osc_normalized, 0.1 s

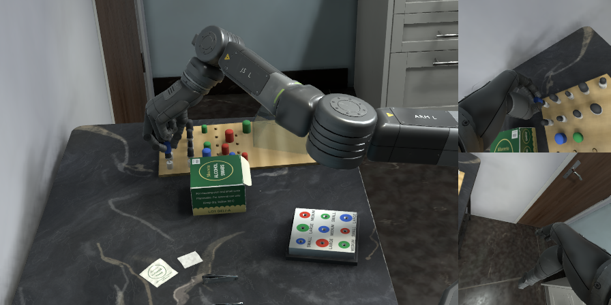R 565 -148 236, 0 0 -100, 100 0 0, 96, tips 15 -12 123, 21 106 124, 4 106 125, -13 107 122, -28 104 102. L 751 376 66, 3 3 -100, -75 -66 -5, 7, tips 15 -37 124, 24 -59 125, 6 -58 125, -10 -43 56, -22 -41 51. Camera 63 1330 796, 42 -73 -55, -88 -47 -5

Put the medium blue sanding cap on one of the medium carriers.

[0.000, 0.000, 0.000, 0.000, 0.000, 0.000, -1.00, 0.000, 0.000, 0.000, 0.000, 0.000, 0.000, 0.000, 0.000, 0.000, 0.000, 0.000, 0.000, 0.000, 0.000, 0.000, -0.001, -0.001, -0.012, 0.000, 0.000, 0.000, 1.00, 0.000, 0.000, 0.000, 0.000, 0.000, 0.000, 0.000, 0.000, 0.000, 0.000, 0.000, 0.000, 0.000, 0.000, 0.000]
